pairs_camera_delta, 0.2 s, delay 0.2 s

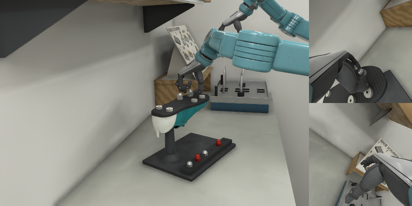R 340 -272 1296, 5 96 28, -88 -9 47, 96, tips 15 -12 123, 21 106 124, 4 106 125. L 131 -31 1068, 5 96 28, 87 10 -49, 15, tips 17 -26 106, 17 -67 108, 7 -43 72. Base. Camera 470, -5 -96 -28

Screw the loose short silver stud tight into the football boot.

R: position x=+0 y=+0 z=+0 | L: position x=+1 y=+0 z=+0 rotation rx=-2.4 ry=-49.1 rz=-14.2 grip=-7 thumb thumb_x=+1 thumb_y=-5 thumb_z=+0 index index_x=+1 index_y=+6 index_z=+0 middle middle_x=-1 middle_y=+0 middle_z=+2 | base forward=+0 left=+0 turn_left=+0.0
